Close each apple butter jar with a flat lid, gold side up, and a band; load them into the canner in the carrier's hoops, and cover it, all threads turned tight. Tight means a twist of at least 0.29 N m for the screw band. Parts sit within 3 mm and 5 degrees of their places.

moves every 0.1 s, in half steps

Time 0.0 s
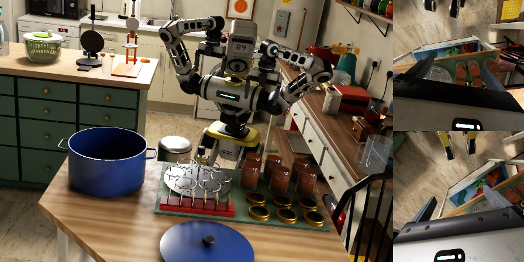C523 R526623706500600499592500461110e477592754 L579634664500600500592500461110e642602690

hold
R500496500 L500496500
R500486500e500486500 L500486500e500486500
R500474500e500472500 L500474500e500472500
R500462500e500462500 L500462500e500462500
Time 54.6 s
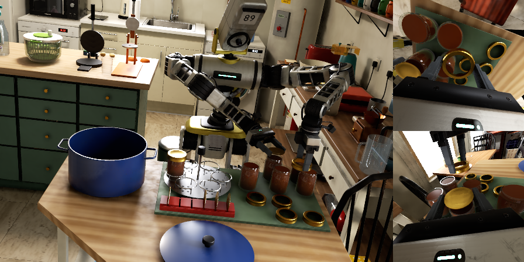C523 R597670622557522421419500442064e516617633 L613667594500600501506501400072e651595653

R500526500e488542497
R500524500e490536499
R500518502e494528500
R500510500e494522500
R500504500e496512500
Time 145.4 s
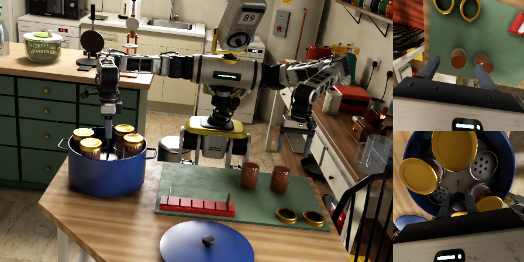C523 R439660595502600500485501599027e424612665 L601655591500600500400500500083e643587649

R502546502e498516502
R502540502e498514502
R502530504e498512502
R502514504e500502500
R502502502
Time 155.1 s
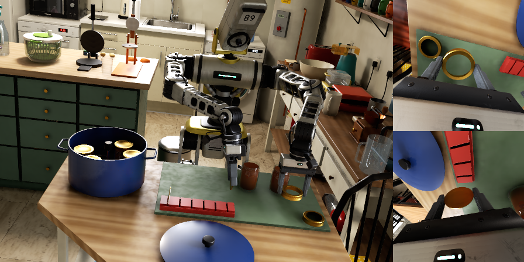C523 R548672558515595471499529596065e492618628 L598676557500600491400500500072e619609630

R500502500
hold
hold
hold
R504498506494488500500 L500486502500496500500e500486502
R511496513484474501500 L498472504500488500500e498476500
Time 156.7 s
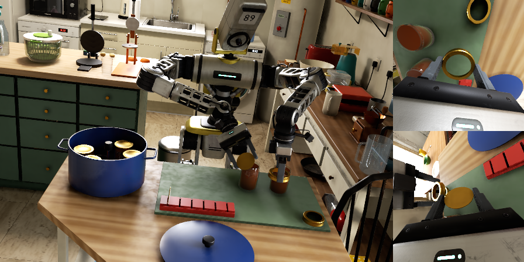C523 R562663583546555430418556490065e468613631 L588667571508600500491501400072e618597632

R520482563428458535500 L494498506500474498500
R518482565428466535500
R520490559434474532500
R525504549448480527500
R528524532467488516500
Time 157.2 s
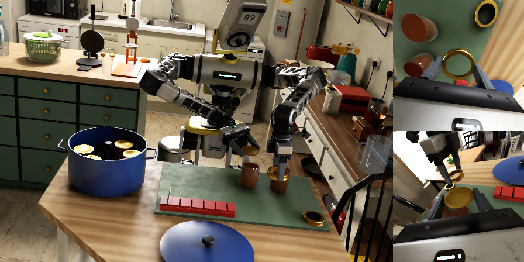C523 R567660598556525421418509444065e472616630 L587667572509600501503501400072e617597632

R525536516482494507500
R516536505
R508526499
R502514500500500500500 L500500502
hold
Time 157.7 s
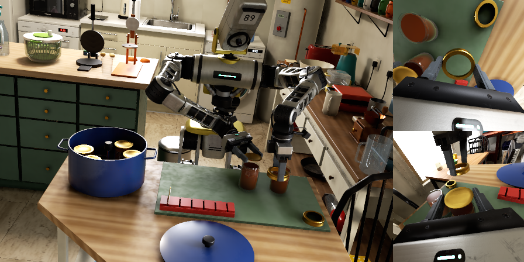C523 R571668600557521421419501442065e478622629 L587667572509600501503501400072e618597632

hold
hold
R500506500
R500512500
R500522500500500502500
R500526500
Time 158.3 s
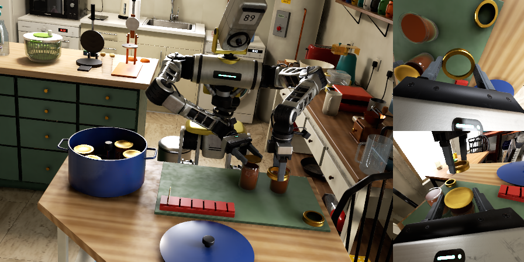C523 R571670601557521421419501442065e478624629 L587667572509600501503501400072e618597632

R502526502
R502520502
R500514500
R498510500
R500506500
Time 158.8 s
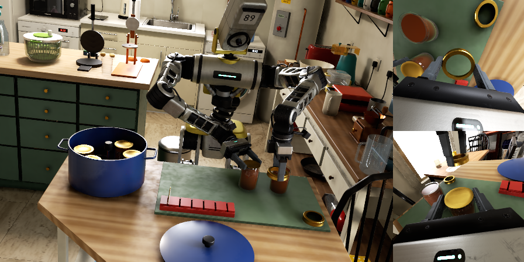C523 R571675601557521421419501442065e479628629 L587667572509600501503501400072e618597632

hold
hold
R500502500500500500517
hold
hold
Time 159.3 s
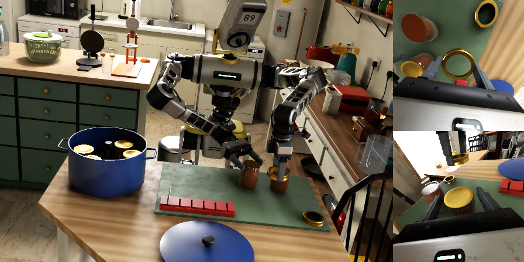C523 R571676601557521421419501442082e479628629 L587667572509600501503501400072e618597632

hold
R500502500 L498500502
R500506498 L496500506
R500516498 L487500523
R500528498e508514501 L475498546
R502538500e510518501 L462498567
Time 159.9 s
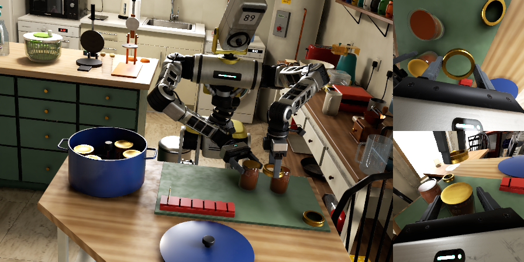C523 R571680600557521421419501442082e480630630 L584667579509600501503500400072e620594634

R502542498 L455498581
R502538498500500502500 L450498589
R500528498 L450498589
R500516500 L459500575
L469500554
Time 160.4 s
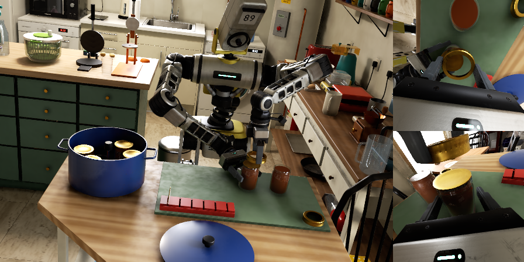C523 R572687600557521421419500442082e482635630 L572667600509600500503500400072e622586638

L482500531
L493500512
L498500502
hold
hold
L500506500
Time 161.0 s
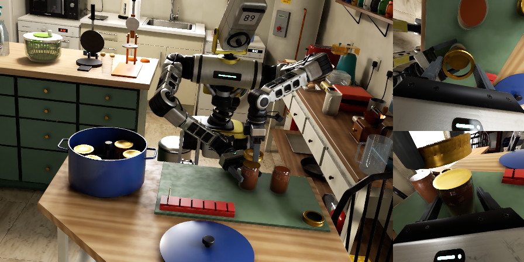C523 R572687600557521421419500442082e482635630 L570667603509600501503501400072e622585638

L500514500
L500522500
L500528498498500502500
L500530498
L500528500
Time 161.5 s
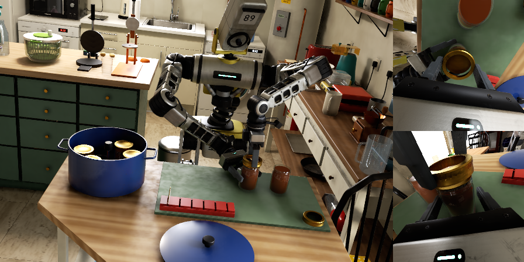C523 R572687600557521421419500442082e482635630 L570673602508600500503500400072e622588637

L500524500
L500518500
L500514500
L500510500
hold
hold
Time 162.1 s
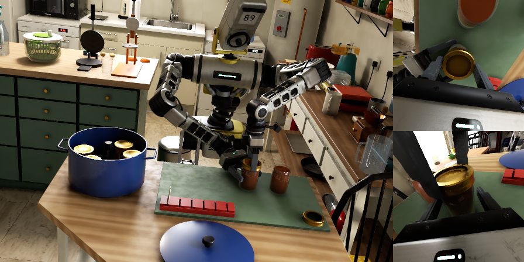C523 R572687600557521421419500442082e482635630 L570677602508600500503500400072e621590636

R500502500500500500479 L500506500500516500500
L500506500500536500500
L500508500500564500500
R500500498 L500508498500586500500
L500508498500602500500e514508501
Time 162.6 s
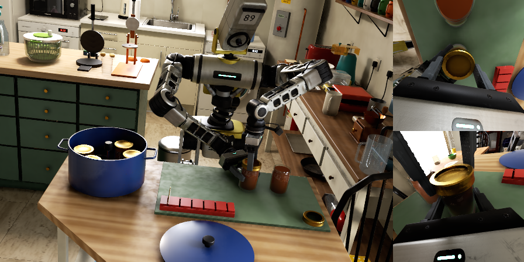C523 R572687600557521421419500442066e482635630 L570677602508600497462500408072e623591636

R500500498500500500494 L500508498500610500500
L500508498500612500500
L500508498500612500500
L500508500500614500500
L500508500498614500500e520514505
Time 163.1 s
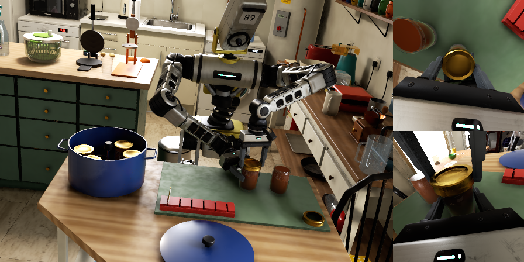C523 R572687600557521421419500442066e482635630 L570677602501600492401500483072e628595637

L500508500498614500500
L500508500500612500500
L500508500500612500500
L500508500500614498500
L500508500500614498500
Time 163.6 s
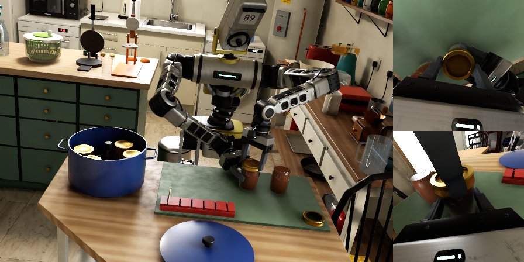C523 R572687600557521421419500442066e482635630 L569677602493600494434500575072e633599638

L500508502500612498500e504516498
L500508502500612498500e500514496
L500508502500614498500e500516496
L500506502500614500500e496516494
L502506502500614500500
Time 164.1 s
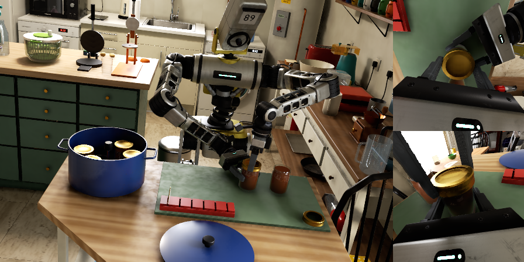C523 R572687600557521421419500442066e482635630 L569677602492600503530500595072e633603637

L502506502500614500500
L502506502500612500500
L502506502500612500500
L502506500500614500500e488508493
L502506500500614500500
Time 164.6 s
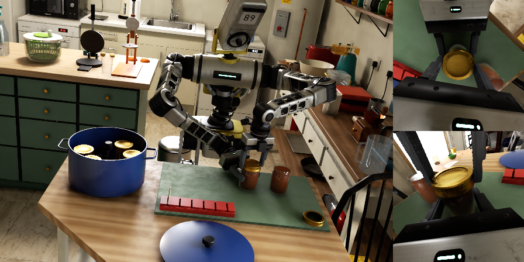C523 R572687600557521421419500442066e482635630 L570677603498600508597500524072e631607635

L502506500500612500500
L502506500500608500500
L502506500500598500500e492500497
L502506500500576500500
L502506500500552500500
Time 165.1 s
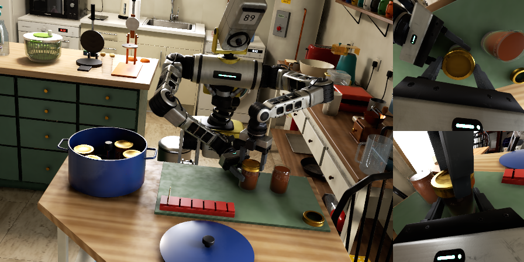C523 R572687600557521421419500442066e482635630 L570678603505600507580500440072e628607634

L502506500500528500500
hold
hold
L502506500500500500510
L502506500500494500509
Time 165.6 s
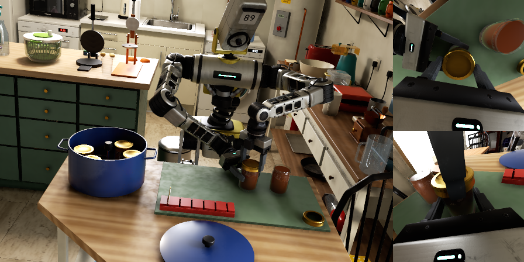C523 R572687600557521421419500442066e482635630 L570678603506600506572500431082e628608634

L500504500498476500500
L498500500496456498500
L500498500494430496500
L500498500494408496500
L500498500494396498500e500486502
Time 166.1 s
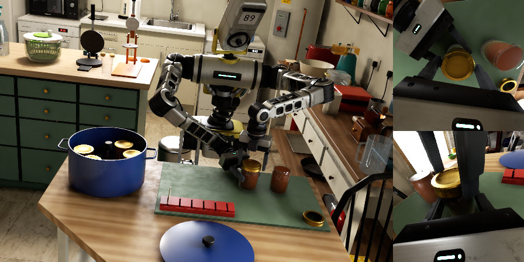C523 R572687600557521421419500442066e482635630 L570678603505600505596496474081e629607634

L498500500494392498500
L500500498494390496500
L500500500494390498500
L500498500494390498500
L500498500494390498500
